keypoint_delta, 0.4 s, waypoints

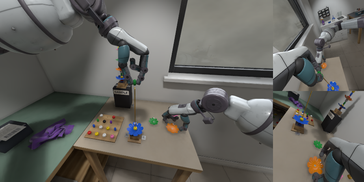R 215 438 362, 0 100 1, -78 0 63, 40, tips 22 17 145, 22 100 147, 9 54 93. L -7 132 311, 2 99 -13, -98 -1 -21, 0, tips 22 -43 153, 24 -71 154, 9 -55 79. Base. Head 10 30. Camera 1267, 0 50 87, 100 0 0

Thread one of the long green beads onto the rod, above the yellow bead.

R500500500504500497497500503t499500500i500500500m500500501 L500503499501500501501500501t501488496i502512496m500500500 B500500500
